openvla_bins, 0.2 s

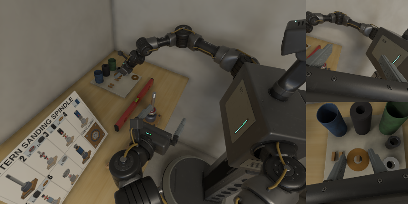R -236 -188 1130, -68 36 64, 23 -72 65, 52. L 40 43 538, 49 -57 66, 87 34 -35, 110. Camera 829, 11 -65 -75

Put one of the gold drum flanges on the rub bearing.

146 132 98 131 116 115 87 128 128 128 128 128 128 255
